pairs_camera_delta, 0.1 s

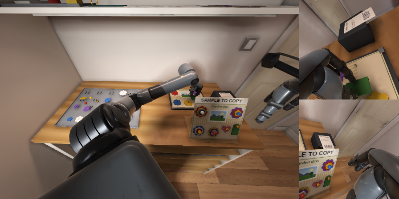R 360 30 305, 0 71 70, 81 -41 42, 96, tips 17 -13 122, 29 106 123, 6 107 125, -18 107 121. L 311 -33 708, 1 72 69, -95 23 -23, 4, tips 16 -32 124, 25 -60 125, 6 -45 63, -13 -42 57. Base. Head 54 44. Camera 535, 0 -71 -70

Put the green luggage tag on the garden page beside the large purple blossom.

R: position x=+0 y=+0 z=+0 | L: position x=+49 y=+8 z=-5 rotation rx=+0.0 ry=+2.1 rz=+2.1 grip=-4 thumb thumb_x=+2 thumb_y=-12 thumb_z=-4 index index_x=-1 index_y=+12 index_z=-5 middle middle_x=+0 middle_y=+0 middle_z=+0 ring ring_x=+0 ring_y=+1 ring_z=+1 | base forward=+0 left=+0 turn_left=+0.0
